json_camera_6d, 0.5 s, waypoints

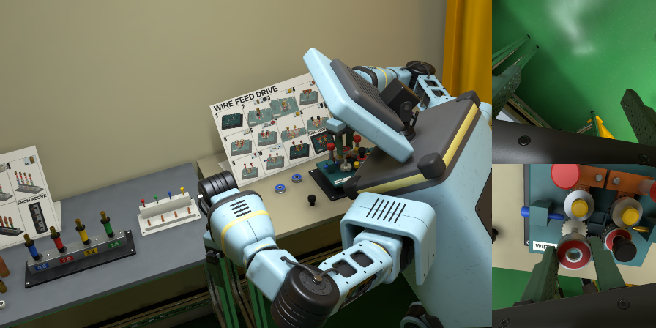R 321 -50 1791, 14 83 54, 76 -44 48, 35. L -28 227 1258, 14 83 55, -53 53 -67, 110. Base. Camera 1118, -14 -83 -54
{"right": {"position": [0.321, -0.050, 1.791], "rotation": [-0.631, -0.347, 0.693, 0.763, -0.438, 0.475], "gripper": 0.035}, "left": {"position": [-0.028, 0.227, 1.258], "rotation": [0.838, 0.193, -0.510, -0.527, 0.529, -0.665], "gripper": 0.110}, "base": [0.000, 0.000, 0.000]}

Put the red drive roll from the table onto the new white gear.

{"right": {"position": [0.324, -0.034, 1.803], "rotation": [-0.633, -0.347, 0.693, 0.762, -0.439, 0.476], "gripper": 0.000}, "left": {"position": [-0.028, 0.227, 1.258], "rotation": [0.838, 0.193, -0.510, -0.527, 0.529, -0.666], "gripper": 0.110}, "base": [0.000, 0.000, 0.000]}
